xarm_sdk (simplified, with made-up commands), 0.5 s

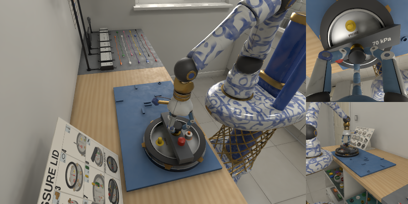R 455 165 126, 0 1 -100, -77 -63 -1, 40, tips 0 -27 146, 24 14 146, -25 14 146. Base. Camera 674 587 639, -20 -74 -64, -97 25 3
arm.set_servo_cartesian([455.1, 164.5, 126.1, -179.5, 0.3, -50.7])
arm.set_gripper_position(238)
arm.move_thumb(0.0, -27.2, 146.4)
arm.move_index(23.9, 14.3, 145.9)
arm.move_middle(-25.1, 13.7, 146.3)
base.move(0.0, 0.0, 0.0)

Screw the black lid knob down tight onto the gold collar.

arm.set_servo_cartesian([454.7, 165.0, 127.2, -179.4, 0.0, 10.3])
arm.set_gripper_position(288)
arm.move_thumb(0.0, -31.7, 146.5)
arm.move_index(28.5, 16.1, 146.2)
arm.move_middle(-28.2, 15.8, 146.6)
